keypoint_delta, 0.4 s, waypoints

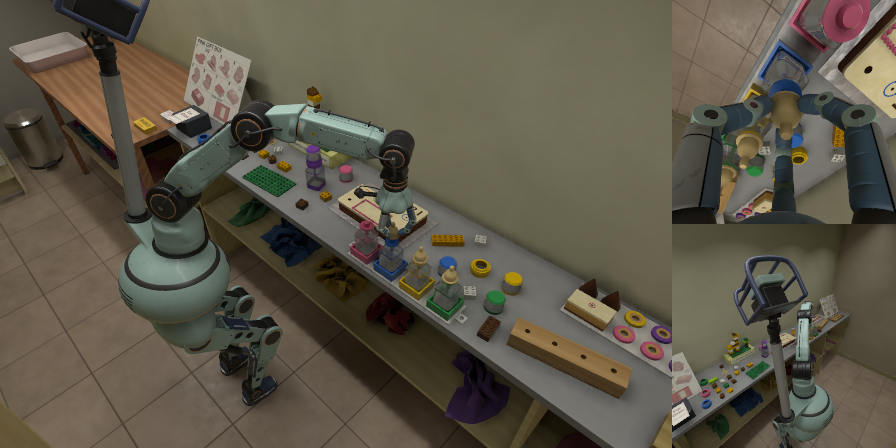R 113 837 895, 0 100 0, 66 0 75, 28, tips 0 -20 146, 20 12 146, -20 11 147. Base. Camera 1001, -3 67 74, 100 5 0

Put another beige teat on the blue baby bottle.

R499518501504501502498501496t500500499i499499499m501499499 B500500500
